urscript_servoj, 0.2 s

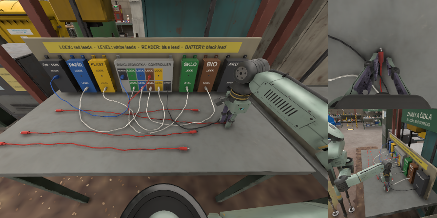R joints 94 104 -74 107 104 -102 107, 583 -295 20, 1 -8 -100, -100 1 -1, 21. Torso joints 522. Base. Head 0 42. Camera 239 0 408, 74 0 -67, 0 -100 0
servoj([1.6391, 1.8111, -1.2856, 1.8760, 1.8134, -1.7791, 1.8649])
rq_move(211)
set_torso([0.522])
set_base([0.000, 0.000, 0.0000])
set_head([0.0015, 0.7322])

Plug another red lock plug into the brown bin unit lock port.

servoj([1.6381, 1.8102, -1.2877, 1.8753, 1.8126, -1.7786, 1.8685])
